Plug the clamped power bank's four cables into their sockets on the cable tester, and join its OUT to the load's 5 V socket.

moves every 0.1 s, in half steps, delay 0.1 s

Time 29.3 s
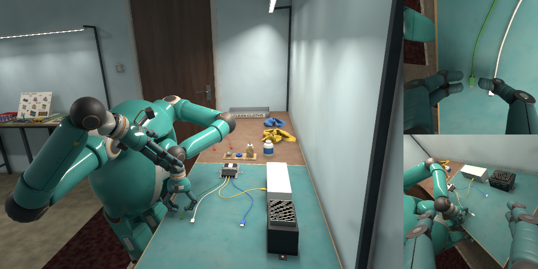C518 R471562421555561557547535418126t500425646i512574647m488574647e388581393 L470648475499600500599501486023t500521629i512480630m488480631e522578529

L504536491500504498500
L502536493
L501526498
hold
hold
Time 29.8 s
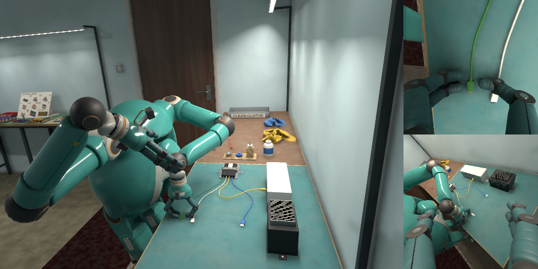C518 R471562421555561557546535418126t500425646i512574647m488574647e388581393 L470655474500600500599500484023t500521629i512481630m488481630e521581528

L502506500i500500501
hold
Lt500499501
hold
Lm500500501
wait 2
L500508500501500498500
L500508498i500501501
L501508498
Li500500502
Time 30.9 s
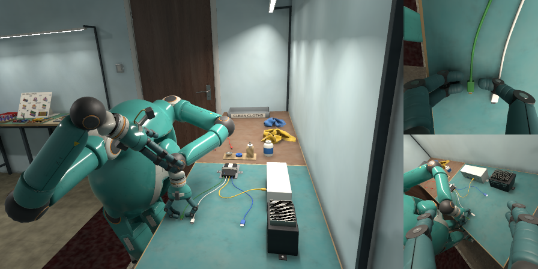C518 R471562421555561557546535418126t500425646i512574647m488574647e388581393 L470655474500600500599500484022t500520629i512481630m488481630e520581527

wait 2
Lt500495500i500505501m500504501
L501506498
Li500505500m500505500
Lt500497500i500505500m500505500
Lt500497500i500505500m500505500
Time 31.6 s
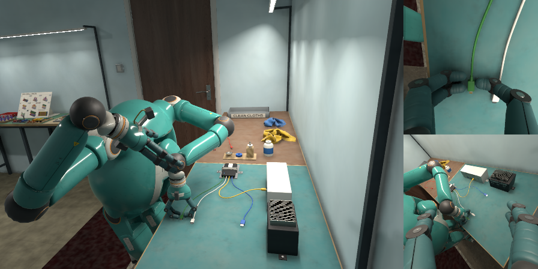C518 R471562421555561557546535418126t500425646i512574647m488574647e388581393 L470655474500600500599500484013t500516629i512485630m488485630e520581527

hold
Lt500497501i500504501m500504501
Lt500502501i500504501m500499501
Lt500502500i500504500
Li500505500
